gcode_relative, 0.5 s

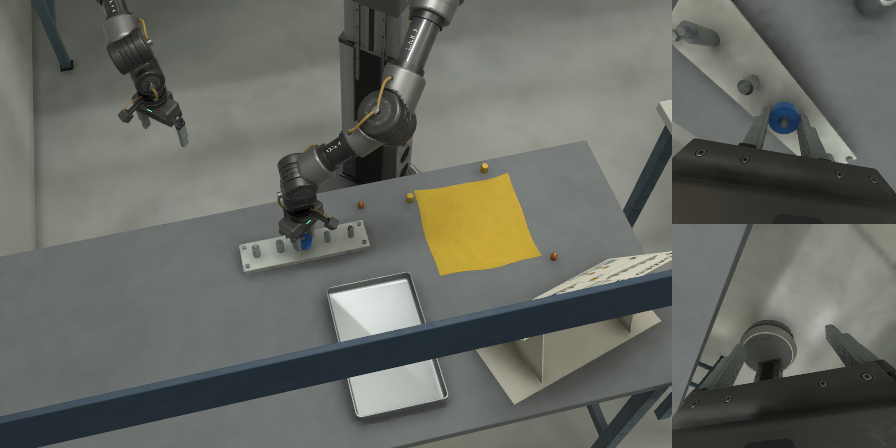R 504 -275 172, 0 0 -100, 0 -100 0, 110. L 533 148 40, 0 0 -100, 98 -18 0, 38. Base. Camera 1358 783 1690, -46 -30 -84, -51 86 -3

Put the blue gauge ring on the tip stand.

T2 G91 G1 X0.1 Y0.0 Z-6.2 A0.0 B0.0 C0.0 S27.8
